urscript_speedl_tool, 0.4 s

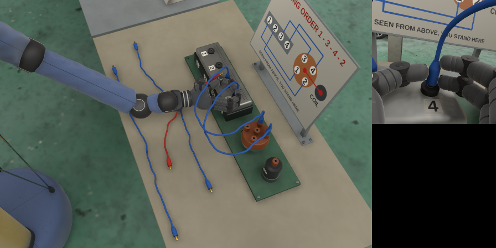R 181 1130 824, 98 2 19, 19 -13 -97, 13, tips 0 -19 158, 15 17 160, -15 16 160. Base. Camera 1251, -1 85 52, 100 1 0

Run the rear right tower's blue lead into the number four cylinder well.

speedl(in_tool([0.019, 0.005, -0.002, 0.00, 0.00, 0.20]), a=5)
rq_move(230)
set_thumb([0.000, 0.000, 0.000])
set_index([0.000, 0.000, 0.000])
set_middle([0.000, 0.002, 0.000])
set_base([0.000, 0.000, 0.000])
